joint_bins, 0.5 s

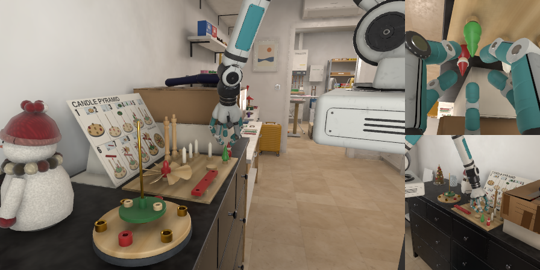R joints 16 31 124 -59 17 64, 513 -195 1072, 19 -32 -93, 89 -35 30, 43, tips 0 -34 146, 26 -8 146, 16 22 145, -16 22 146, -26 -8 145. Torso joints 899. Base. Camera 113 638 1291, 50 -84 -22, -86 -52 0

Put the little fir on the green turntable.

129 128 127 131 128 125 69 128 130 129 130 127 129 129 130 129 126 130 129 126 127 129 128 128 128 128
